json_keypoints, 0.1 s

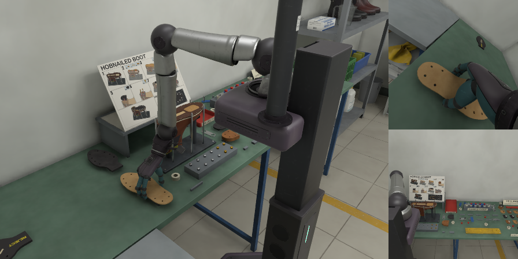R 362 254 26, -10 4 -99, 0 100 4, 71, tips 15 5 125, 23 91 125, 7 91 125, -9 40 61, -21 39 55. Base. Camera -424 847 846, 60 -63 -49, -73 -69 0
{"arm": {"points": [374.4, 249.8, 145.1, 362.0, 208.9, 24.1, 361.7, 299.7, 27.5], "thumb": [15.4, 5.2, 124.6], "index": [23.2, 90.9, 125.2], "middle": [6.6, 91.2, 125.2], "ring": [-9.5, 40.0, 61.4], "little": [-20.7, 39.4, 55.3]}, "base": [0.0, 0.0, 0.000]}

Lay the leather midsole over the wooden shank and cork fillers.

{"arm": {"points": [379.5, 249.2, 199.0, 364.9, 216.1, 78.4, 370.4, 292.2, 81.0], "thumb": [15.9, 23.4, 123.8], "index": [22.6, 81.2, 125.4], "middle": [6.4, 82.5, 124.8], "ring": [-9.4, 40.0, 58.4], "little": [-20.7, 39.9, 53.4]}}
